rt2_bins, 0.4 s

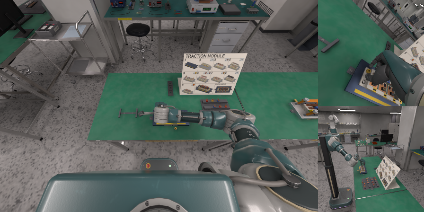R 434 4 43, 0 0 -100, 100 1 0, 12, tips 15 28 124, 15 65 126, 6 44 74, -10 40 66, -21 40 58. Base. Head 0 60. Camera 120 -3 689, 50 0 -87, 0 -100 0

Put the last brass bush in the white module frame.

0 128 127 141 128 128 128 224 128 128 128 128 128 128 128 128 128 128 128 128 127 127 128 128 128 128 128 128
